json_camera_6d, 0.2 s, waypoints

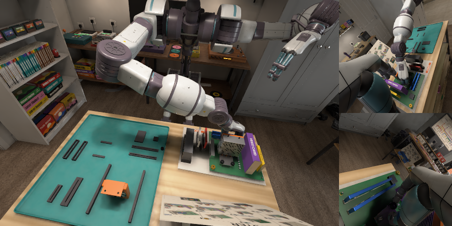R 307 155 803, 3 87 49, 96 -17 24, 12, tips 21 35 153, 23 80 155, 9 54 93. L 495 -188 715, -7 74 67, 75 -41 53, 119, tips 21 12 152, 34 -127 155, 9 -129 155. Base. Camera 694, 7 -74 -67
{"right": {"position": [0.307, 0.155, 0.803], "rotation": [-0.293, -0.456, 0.840, 0.956, -0.170, 0.241], "gripper": 0.012, "thumb": [0.021, 0.035, 0.153], "index": [0.023, 0.080, 0.155], "middle": [0.009, 0.054, 0.093]}, "left": {"position": [0.495, -0.188, 0.715], "rotation": [-0.661, -0.537, 0.525, 0.748, -0.406, 0.525], "gripper": 0.119, "thumb": [0.021, 0.012, 0.152], "index": [0.034, -0.127, 0.155], "middle": [0.009, -0.129, 0.155]}, "base": [0.000, 0.000, 0.000]}

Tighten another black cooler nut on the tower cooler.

{"right": {"position": [0.307, 0.156, 0.804], "rotation": [-0.291, -0.458, 0.840, 0.956, -0.170, 0.239], "gripper": 0.008, "thumb": [0.022, 0.039, 0.153], "index": [0.023, 0.081, 0.155], "middle": [0.009, 0.055, 0.093]}, "left": {"position": [0.496, -0.188, 0.715], "rotation": [-0.659, -0.538, 0.525, 0.749, -0.404, 0.525], "gripper": 0.119, "thumb": [0.022, 0.012, 0.153], "index": [0.034, -0.128, 0.155], "middle": [0.009, -0.129, 0.155]}, "base": [0.000, 0.000, 0.000]}
